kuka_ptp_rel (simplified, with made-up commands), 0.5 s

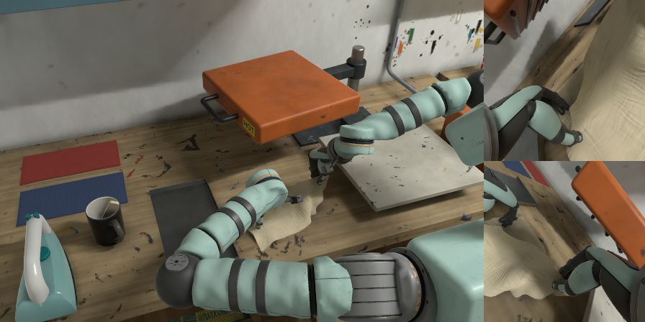R joints 121 26 -98 94 -130 73 -110, 518 97 81, 0 0 -100, 97 22 0, 1, tips 13 28 105, 18 42 105, 3 42 106. L joints 51 77 -43 125 72 -85 89, 505 273 13, 1 0 -100, -100 -4 -1, 40, tips 12 -9 105, 18 -61 106, 3 -62 105. Torso joints 185. Camera -271 556 832, 75 -24 -61, -32 -95 -1

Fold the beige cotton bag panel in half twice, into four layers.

R: PTP_REL {A1 -0.02, A2 -0.03, A3 0.00, A4 -0.10, A5 0.04, A6 -0.03, A7 -0.07}
R: GRIP(0.0)
L: PTP_REL {A1 0.02, A2 -0.03, A3 -0.01, A4 -0.08, A5 0.02, A6 0.03, A7 -0.07}
L: GRIP(17.2)
L: SET_thumb({thumb_x 0.5, thumb_y -7.0, thumb_z -1.6})
L: SET_index({index_x -0.4, index_y 7.3, index_z -2.0})
L: SET_middle({middle_x 0.1, middle_y 5.5, middle_z -1.4})
